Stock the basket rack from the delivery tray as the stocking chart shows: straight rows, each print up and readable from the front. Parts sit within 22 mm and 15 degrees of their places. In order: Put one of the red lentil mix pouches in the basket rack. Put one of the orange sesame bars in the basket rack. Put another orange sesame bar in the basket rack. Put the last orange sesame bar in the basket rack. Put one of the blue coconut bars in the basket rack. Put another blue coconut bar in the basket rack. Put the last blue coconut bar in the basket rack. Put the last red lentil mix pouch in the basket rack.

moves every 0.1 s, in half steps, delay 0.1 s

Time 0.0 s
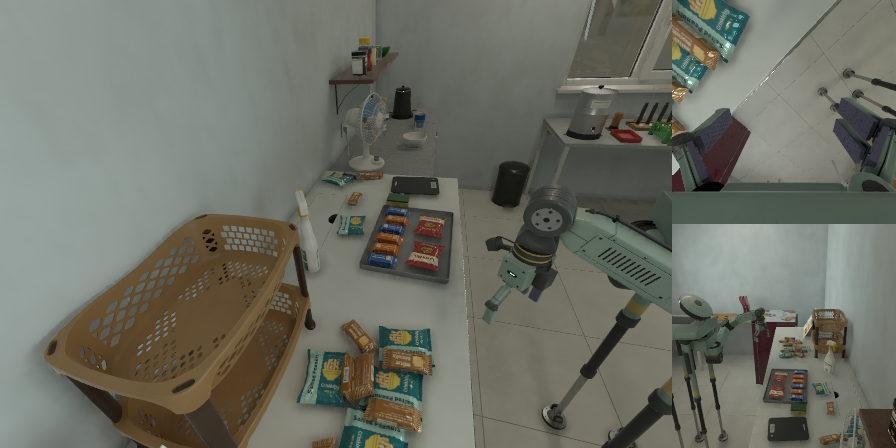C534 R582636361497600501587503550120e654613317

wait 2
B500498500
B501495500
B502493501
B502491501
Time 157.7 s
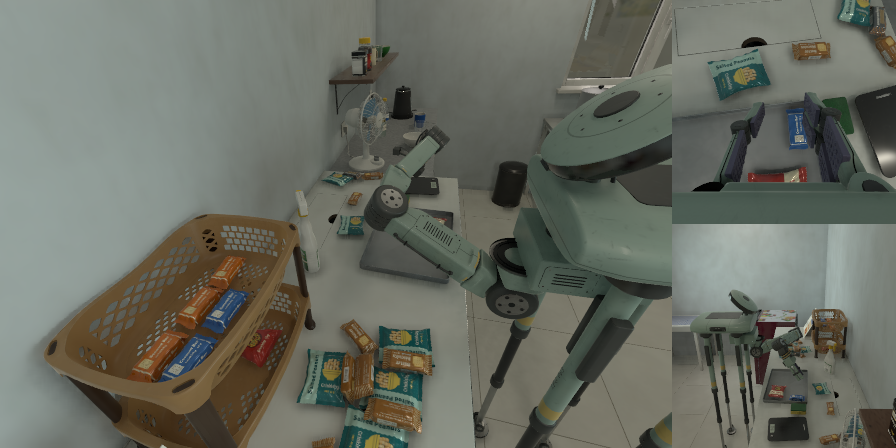C534 R545643517451581533547492588049e524607421

R552582525495490493500
R541564517495490495500
R523536509
R509514504
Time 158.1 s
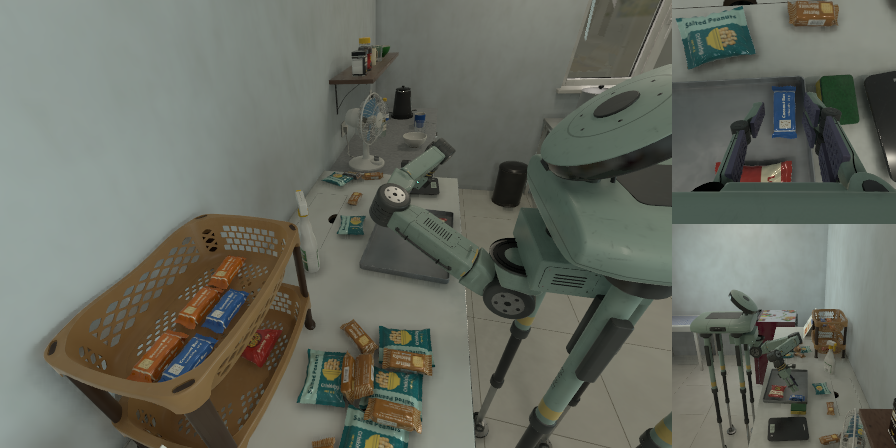C534 R554658521452584526540495592049e528613433

hold
hold
hold
R495522503
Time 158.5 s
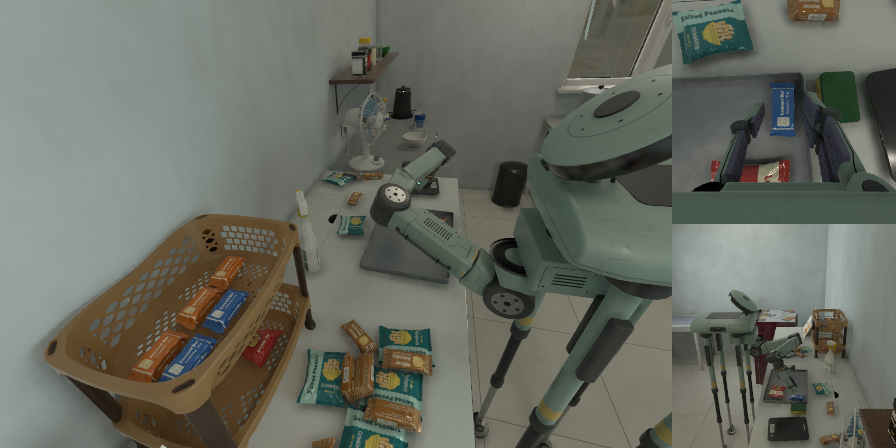C534 R555659522452584526540495591049e529613434

R489544506
R487560505
R489560504
R495550503
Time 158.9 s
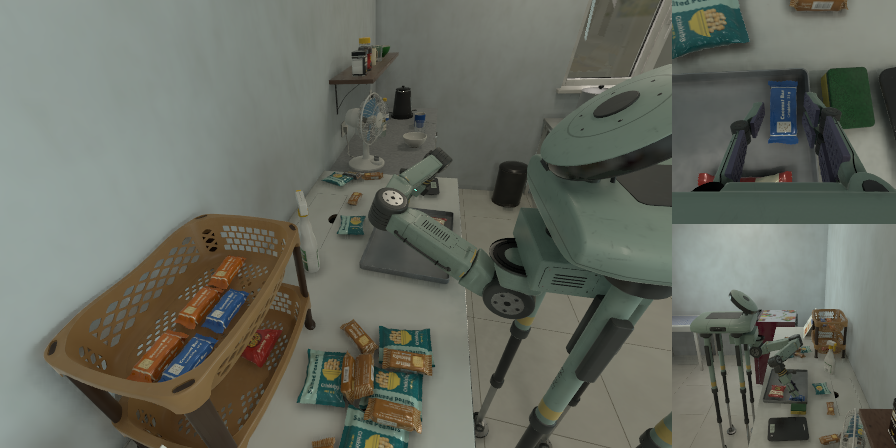C534 R553668523452584526540495591049e528617435

R496538501
R500520500
R500508500
hold
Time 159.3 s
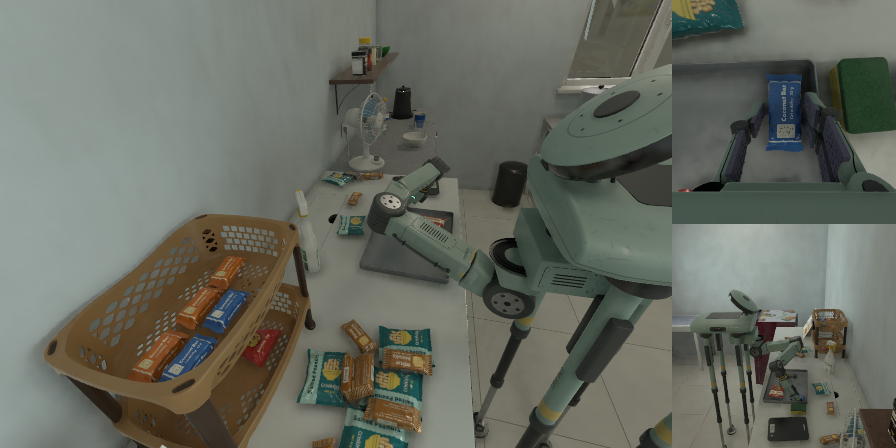C534 R552674523452584526540495591049e526621435

hold
R500500500500500500482
hold
hold
hold
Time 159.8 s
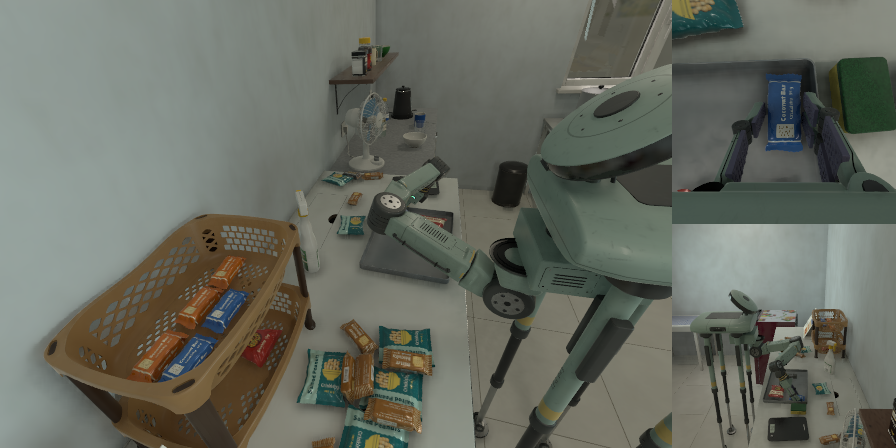C534 R552674523452584526540495591044e526621435

hold
hold
R500496500
R500480500
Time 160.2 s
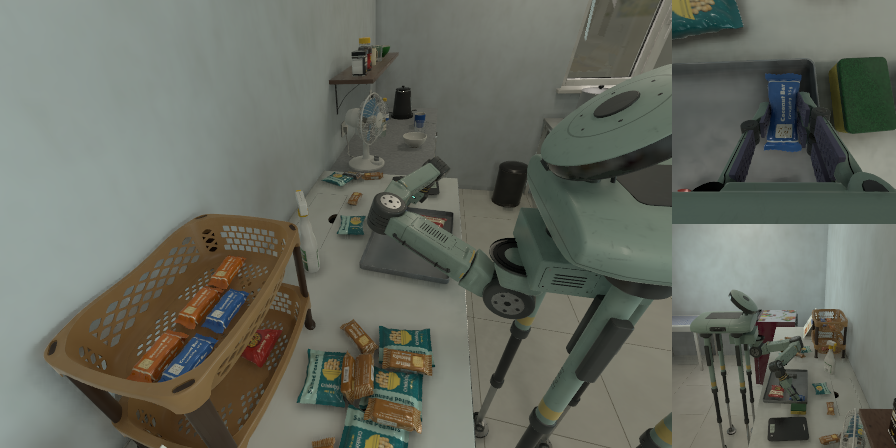C534 R552674523452584526540494591033e526621435

R500460500
R502438498e507480497
R505426497
R505424497
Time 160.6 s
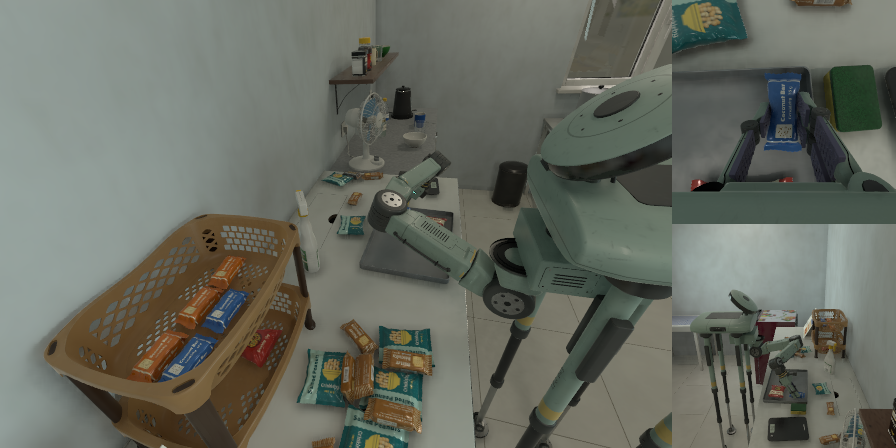C534 R552667523452584526540495591033e527618435

R507438497
R504462499
hold
hold
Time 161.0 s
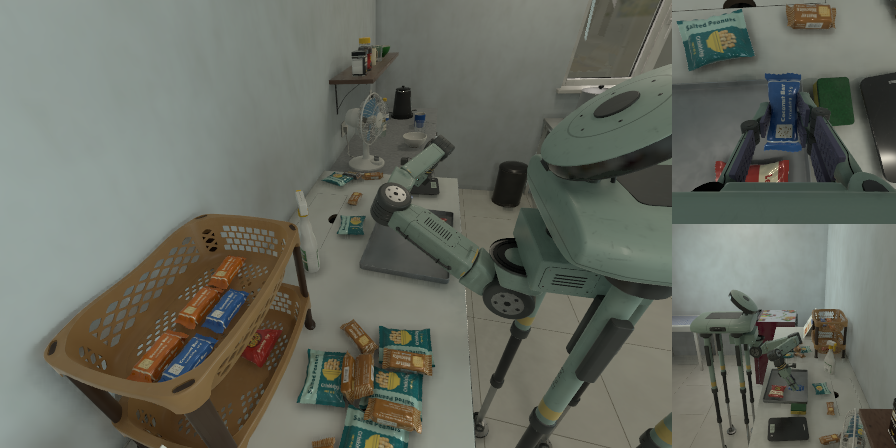C534 R554654522452584526540494591033e529612434

hold
hold
hold
hold
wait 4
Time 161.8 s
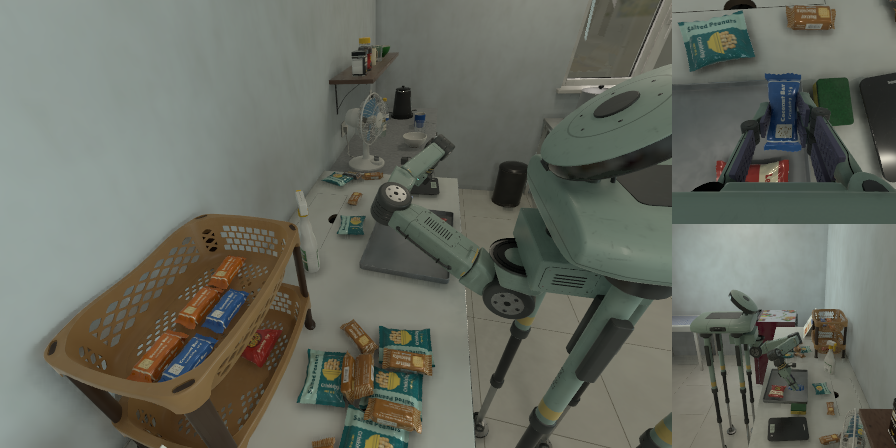C534 R553654522452584526540495591033e529612434

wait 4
R500500500500500500497
hold
hold
R500500498500500500496
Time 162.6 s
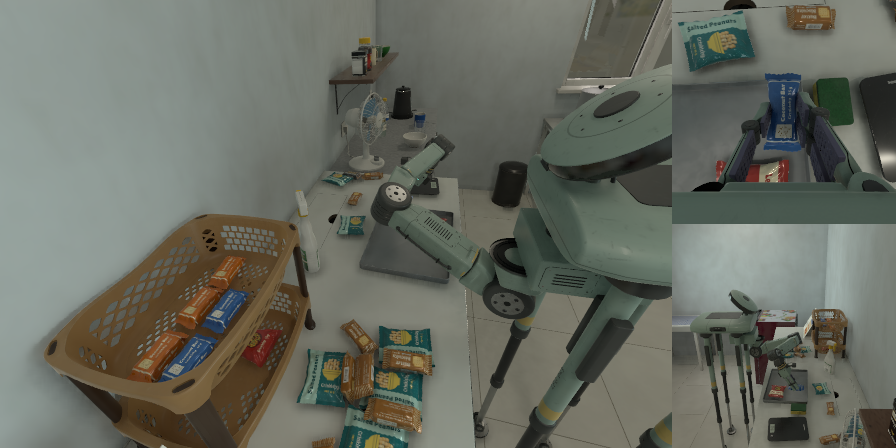C534 R553654522452584526540495591031e529612434

R500500498500500500509
hold
hold
hold
